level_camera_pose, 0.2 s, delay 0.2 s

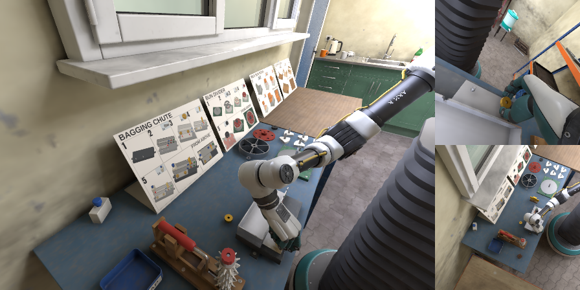R 200 534 323, 0 100 0, 77 0 -64, 24, tips 15 29 125, 24 67 125, 7 68 126, -10 41 66, -21 39 60. Base. Camera 586, 2 55 83, 100 -4 0
R550634331500600500577500436024t500500500i500500500m500500500r500500500l500500500 B500500500

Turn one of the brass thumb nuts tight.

R550634331500600500559500419004t503533486i497482494m498481492r500500496l501500497
